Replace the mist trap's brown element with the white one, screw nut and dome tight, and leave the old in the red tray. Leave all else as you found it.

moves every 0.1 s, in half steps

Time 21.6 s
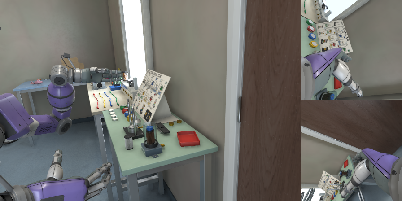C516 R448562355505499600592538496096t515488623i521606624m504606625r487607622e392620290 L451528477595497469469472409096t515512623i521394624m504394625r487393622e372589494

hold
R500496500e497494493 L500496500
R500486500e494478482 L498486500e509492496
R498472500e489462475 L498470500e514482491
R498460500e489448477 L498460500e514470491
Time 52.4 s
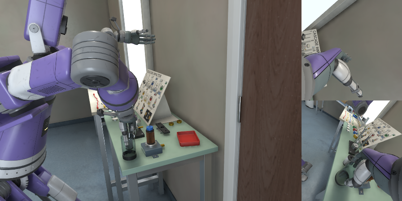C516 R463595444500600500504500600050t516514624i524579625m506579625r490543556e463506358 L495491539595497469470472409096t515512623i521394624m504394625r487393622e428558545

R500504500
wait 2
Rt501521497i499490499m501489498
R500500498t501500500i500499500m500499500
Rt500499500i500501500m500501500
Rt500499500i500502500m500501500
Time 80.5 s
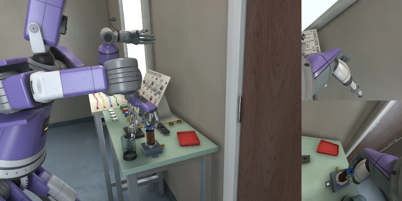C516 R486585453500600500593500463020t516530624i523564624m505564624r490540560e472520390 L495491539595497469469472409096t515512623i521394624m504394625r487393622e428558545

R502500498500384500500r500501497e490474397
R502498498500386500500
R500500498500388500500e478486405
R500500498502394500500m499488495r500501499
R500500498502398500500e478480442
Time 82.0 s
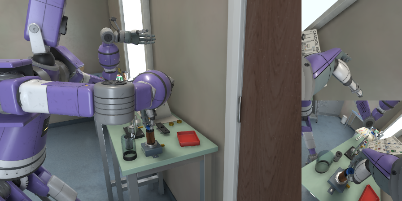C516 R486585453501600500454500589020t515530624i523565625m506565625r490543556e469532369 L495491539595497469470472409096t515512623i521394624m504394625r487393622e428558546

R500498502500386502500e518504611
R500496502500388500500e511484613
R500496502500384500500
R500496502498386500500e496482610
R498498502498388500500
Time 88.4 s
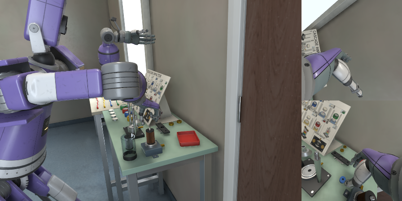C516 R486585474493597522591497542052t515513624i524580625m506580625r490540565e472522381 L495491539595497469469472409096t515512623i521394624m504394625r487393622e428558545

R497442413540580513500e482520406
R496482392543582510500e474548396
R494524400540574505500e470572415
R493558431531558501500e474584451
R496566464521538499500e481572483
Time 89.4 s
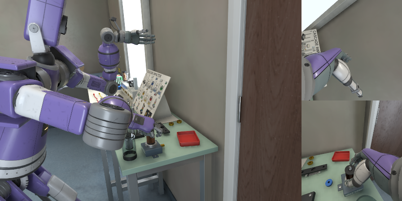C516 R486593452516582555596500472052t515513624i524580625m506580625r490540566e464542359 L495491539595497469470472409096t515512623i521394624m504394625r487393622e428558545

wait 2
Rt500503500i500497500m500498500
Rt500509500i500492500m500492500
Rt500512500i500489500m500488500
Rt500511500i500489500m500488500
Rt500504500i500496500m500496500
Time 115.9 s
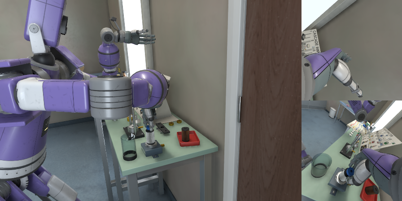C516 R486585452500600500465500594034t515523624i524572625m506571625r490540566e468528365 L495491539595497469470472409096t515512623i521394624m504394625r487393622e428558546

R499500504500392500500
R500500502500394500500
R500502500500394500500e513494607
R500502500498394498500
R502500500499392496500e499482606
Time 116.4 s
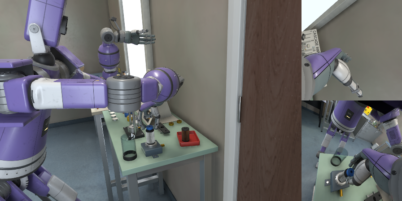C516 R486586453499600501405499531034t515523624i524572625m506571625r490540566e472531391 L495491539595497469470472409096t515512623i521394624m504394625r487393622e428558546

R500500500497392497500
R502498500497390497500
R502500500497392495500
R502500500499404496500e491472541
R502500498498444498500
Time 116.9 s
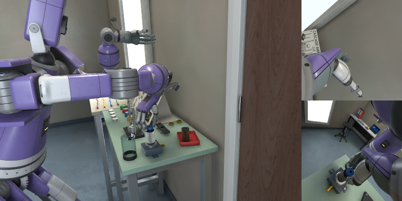C516 R486585453499600501426500432034t515523624i524572625m506571625r490540566e469527410 L495491539595497469470472409096t515512623i521394624m504394625r487393622e428558546

hold
hold
hold
Rt500503500i500496500m500496500
Rt500509500i500490500m500491500
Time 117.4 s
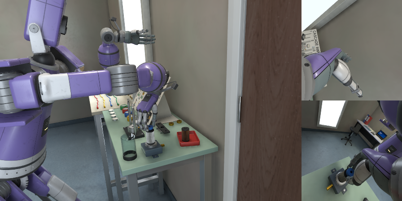C516 R486585453500600500432500427032t515523624i524571625m506571625r490540566e469526410 L495491539595497469470472409096t515512623i521394624m504394625r487393622e428558546

Rt500503500i500498500m500499500
R500500500500504500500t501512497i499495498m500495498r500500498
R500500500500516500500t502521493i498492497m499492496r500500497
R500500500500532500500t503528490i498488496m499488495r500500497
R498500498500562500500r500500497
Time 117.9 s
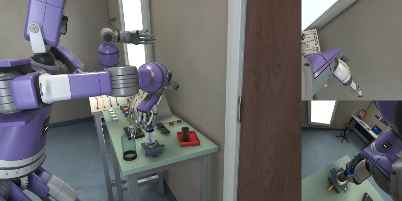C516 R486585453500600500423500436020t515530623i523564624m506564624r490540563e469527410 L495491539595497469470472409096t515512623i521394624m504394625r487393622e428558546

R498500500500590500500t503526490i499487496m500489496r500500497e510510455
R498500500500604500500m500489496r500500497
R498500500500606500500r500501497
R498500500500606502500t504526490r500501497e505508403
R498500500502606502500
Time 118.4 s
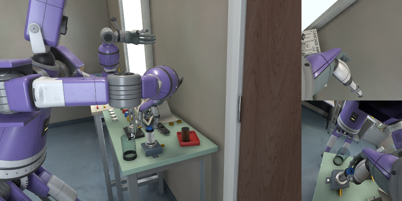C516 R486586453500600499405501531019t514530624i524564624m506564624r490541558e472530392 L495491539595497469469472409096t515512623i521394624m504394625r487393622e428558546

R498500500502606500500e494498390
R498500500502604500500r500501498
R498500500500606500500e481482401
R500500500502604500500
R500500500502592500500e481458438
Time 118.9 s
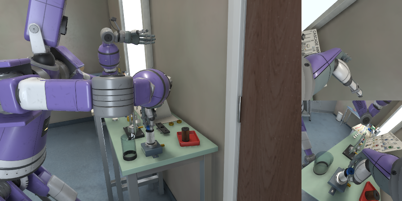C516 R486586453500600500470500596019t514530623i524564624m506564624r490542556e469527366 L495491539595497469469472409096t515512623i521394624m504394625r487393622e428558546

R500500500502584500500e484434462
R500500502500578500500
R500500500500570500500
R500500500500562500500e496472501
R500502502500562502500e500518492
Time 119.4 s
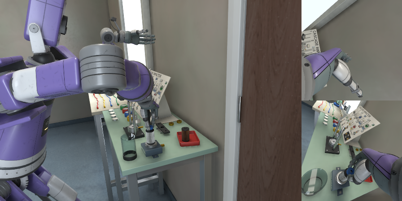C516 R486586453500600499535501594019t514530623i524564625m506564624r490542556e466511361 L495491539595497469470472409096t515512623i521394624m504394625r487393622e428558546

R500502500502572502500
R500500500500582500500
R502500500500592498500
R502500500500600498500
R502500500500606500500e524520583
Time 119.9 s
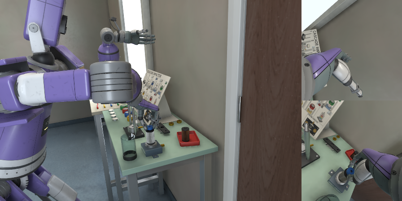C516 R486586453500600501592500540019t514530623i524564625m506565624r490542556e469519367 L495491539595497469470472409096t515512623i521394624m504394625r487393622e428558546

R502500500498608500500
R502500500498610500500e517518598
R502500498498610502500t505526490i497487496m500488495r500501500
R502502498498608502500e502496599
R502502498498610502500e497480594
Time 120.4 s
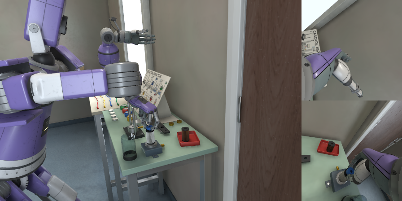C516 R486586453500600501584500446019t515530624i523564625m506564624r490543556e472523391 L495491539595497469470472409096t515512623i521394624m504394625r487393622e428558546

R502500498498610500500
R500500498498608502500e492528564
R500500498498588502500e491514547
R500500498498546502500
hold
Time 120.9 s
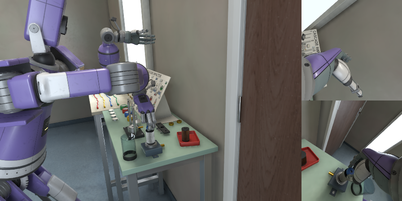C516 R486586453501600500529500404019t515530624i523564625m506564624r490543556e470524406 L495491539595497469470472409096t515512623i521394624m504394625r487393622e428558546

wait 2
Rt502515496i499493498m500494498
Rt500501500i500499500m500499500
R500500498500498502500t500499500i500501500m500501500
R500502498502496502500t500499500i500502500m500502500
R498502500500488500500t500499500i500503500m500502500
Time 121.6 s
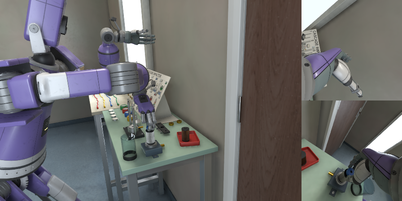C516 R486586453500600500530500405023t515527624i523565625m506565624r490543556e470524406 L495491539595497469470472409096t515512623i521394624m504394625r487393622e428558546

R498500500500472500500t500499500i500503500m500503500
R500500500500440502500t500495499i500504500m500504500r500499503e505496468
R500500500500412502500t500495500m500504501r500498506
R500500498500398500500t500497500i500503500r500497507
R500500498500396500500m500502500r500499506
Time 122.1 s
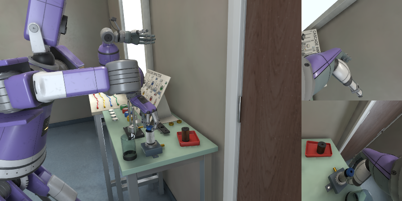C516 R486586453500600500573500432033t515522624i523570625m506570625r490541560e472521396 L495491539595497469469472409096t515512623i521394624m504394625r487393622e428558546

R500500500500396500500m500501500r500500504e500470418
R498500500500392500500
R498498500502394500500r500500502e487478403
R500498500502394500500
R500500500500394502500e479484413
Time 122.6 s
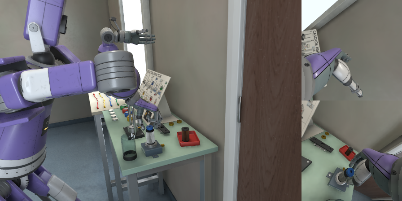C516 R486585453500600500594500534034t515522624i524571625m506571625r490541566e470515372 L495490539595497469469472409096t515512623i521394624m504394625r487393622e428558545

R500502498500398502500
R502500500502412500500e482478453
R504500499502424500500
R502500500502430502500
R504498501502434502500
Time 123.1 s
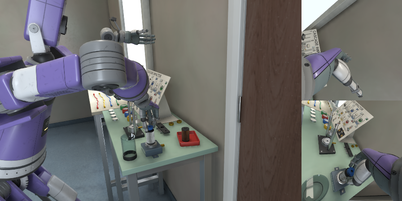C516 R486586453500600499547501588034t515522624i524571625m506571625r490541566e466509362 L495491539595497469470472409096t515512623i521394624m504394625r487393622e428558546

R506498501500440500500e503528495
R502500500500442498500e505572485
R500500500500434500500e508602494
R500500500500418500500
R500502500500406500500
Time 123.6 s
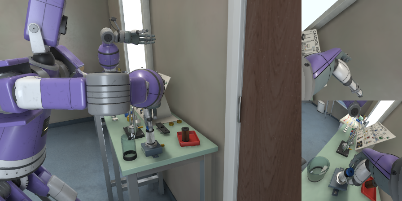C516 R486586453500600499489501599034t515522624i524571625m506571625r490541566e468526362 L495491539595497469470472409096t515512623i521394624m504394625r487393622e428558546

R500500502500398500500
R500500500500394500500
R500500500500392500500e518510602
R500502502500394500500
R500500502498392498500e506482612
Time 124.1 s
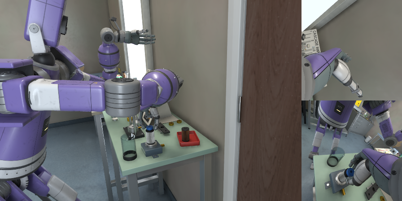C516 R486586453499600501409499540034t515522624i524571625m506571625r490541566e472532385 L495491539595497469470472409096t515512623i521394624m504394625r487393622e428558546

R500500500498392498500
R502500498498392498500
R502502498497392497500
R502500500497392495500e487480565
R502500500499404496500
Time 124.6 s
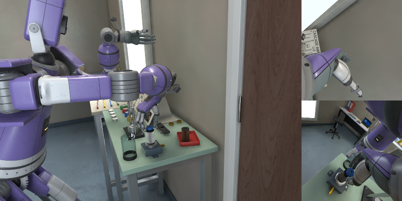C516 R486586453498600501411499454034t515522624i524571625m506571625r490541566e470529408 L495491539595497469470472409096t515512623i521394624m504394625r487393622e428558546

R502500498498446498500e496480520
hold
R502500498498498498500
hold
Rt500503500i500497500m500496500
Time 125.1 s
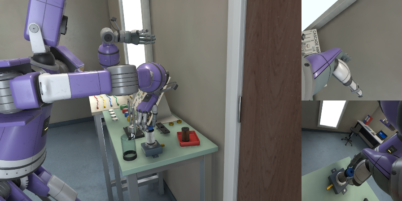C516 R486586453500600500432500427034t515522624i524571625m506571625r490541566e469526411 L495491539595497469470472409096t515512623i521394624m504394625r487393622e428558546

Rt500509500i500492500m500491500
R500500500500502500500t500502500i500501500m500499500
Rt501510498i500496499m500496498r500500498
R500500500500506500500t502519494i499493498m500493496r500500497
R500500500500518500500t503528490i498486496m499487495r500500497
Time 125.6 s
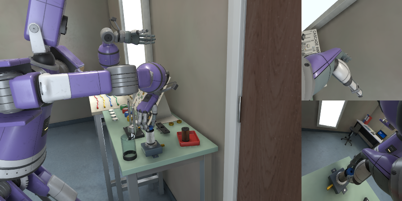C516 R486586453500600500430500428021t515528624i523565624m506565624r490541565e469527411 L495491539595497469470472409096t515512623i521394624m504394625r487393622e428558546

R498500500500538500500i499490497r500500497
R498500498500568500500t503526490i499489497m500489496r500500497
R498500498500594500500m500489496r500500497e511510449
R498500500500606500500t503526490r500500497
R498500500500606500500r500501497
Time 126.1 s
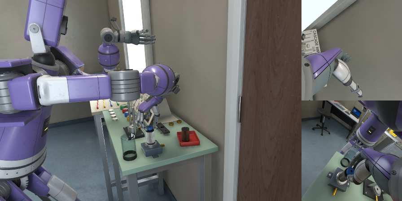C516 R486586453500600500403500476019t514530623i524564624m506564624r490541560e471529401 L495491539595497469469472409096t515512623i521394624m504394625r487393622e428558546

R498500500502604500500e506508401
R498500500502606500500
R498500500502608500500r500501498e492498390
R500500500502608502500
R500500500502606500500e481482403
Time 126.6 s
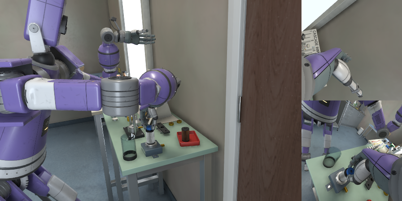C516 R486586453500600499432501574019t515530623i524564624m506564624r490542556e471530374 L495491539595497469469472409096t515512623i521394624m504394625r487393622e428558546

R500500500502602500500
R500500500502592500500e481454438
R500500500500584500500e486432464
R500500500500576500500
R500500500502570500500
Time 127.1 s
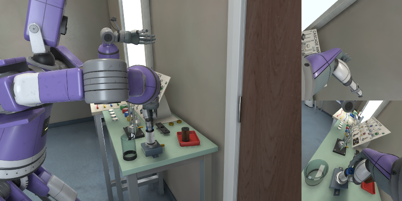C516 R486586453501600499502501600019t515530623i524564625m506564624r490542556e467516361 L495491539595497469469472409096t515512623i521394624m504394625r487393622e428558546

R500500500502564502500e497486497
R500500502500566502500e501528494
R500500500500576500500
R502500500500586500500
R502500500500596500500t505525491i497488496m500487495r500501500
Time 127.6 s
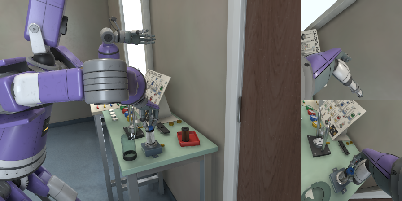C516 R486586453500600500568500573019t514530623i524564625m506564624r490542556e467518361 L495491539595497469470472409096t515512623i521394624m504394625r487393622e428558546

R502500500500604500500e522520564
R502500500500606500500
R502500500498606500500e520516593
R502500500498606500500
R500500500498608500500e508514600
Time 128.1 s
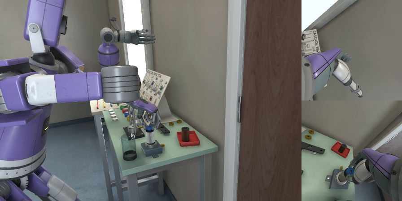C516 R486586453500600501599500486019t516529624i523564625m506563624r490543556e472524383 L495491539595497469470472409096t515512623i521394624m504394625r487393622e428558546

R500500500498606502500t501527490m500490495e501480597
R500500500498608502500e496482589
R502500500500604500500
R500500498500602500500e492520556
R500500498500570500500
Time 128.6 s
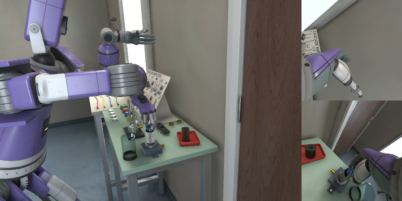C516 R486586453500600501544501410019t515529624i523564625m507564624r490543556e471525403 L495491539595497469470472409096t515512623i521394624m504394625r487393622e428558546

R500500498498528500500
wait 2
Rt503523492i499490497m499490496
Rt501510498i500496499m500496499
Rt500499500i500501500m500501500
R500500498500494500500t500499500
